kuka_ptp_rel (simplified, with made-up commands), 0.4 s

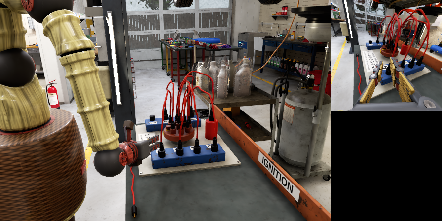R joints 36 8 83 74 73 78 4, 454 6 133, 37 89 -28, 93 -33 18, 22. Torso joints 345. Base. Camera 479 -814 548, 3 94 -34, 100 -5 -4

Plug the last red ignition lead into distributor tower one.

PTP_REL {A1 -8.50, A2 -8.49, A3 -0.57, A4 2.80, A5 -10.48, A6 -7.85, A7 -9.97}
GRIP(26.3)
